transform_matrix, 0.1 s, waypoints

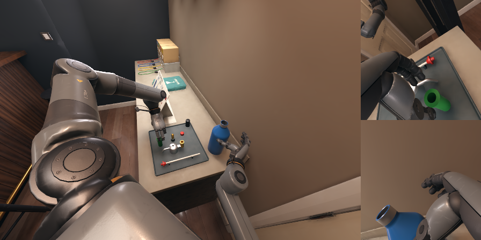R 560 55 209, 65 72 -22, 74 -67 0, 96, tips 17 -20 118, 30 114 119, 6 115 120, -19 115 117. L 414 422 115, 0 0 -100, 47 88 0, 54, tips 17 -12 123, 27 -82 125, 6 -82 125, -13 -41 67. Base. Head 36 44. Camera 116 48 690, 58 42 -70, 58 -81 0
right matrix: 0.147 0.741 0.655 0.560 0.168 -0.671 0.722 0.055 0.975 0.004 -0.223 0.209; gripper: 0.096; thumb: 0.017 -0.020 0.118; index: 0.030 0.114 0.119; middle: 0.006 0.115 0.120; ring: -0.019 0.115 0.117
left matrix: -0.883 0.470 0.001 0.414 0.470 0.883 0.000 0.422 0.000 0.001 -1.000 0.115; gripper: 0.054; thumb: 0.017 -0.012 0.123; index: 0.027 -0.082 0.125; middle: 0.006 -0.082 0.125; ring: -0.013 -0.041 0.067
base: 0.000 0.000 0.000
head: 0.621 0.774

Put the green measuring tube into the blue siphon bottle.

right matrix: 0.158 0.740 0.653 0.560 0.178 -0.672 0.719 0.055 0.971 0.003 -0.237 0.209; thumb: 0.017 -0.021 0.118; ring: -0.019 0.117 0.115
left matrix: -0.885 0.466 -0.007 0.414 0.466 0.885 -0.002 0.422 0.005 -0.005 -1.000 0.088; gripper: 0.051; thumb: 0.017 -0.015 0.123; index: 0.027 -0.079 0.125; middle: 0.006 -0.079 0.125
head: 0.620 0.774
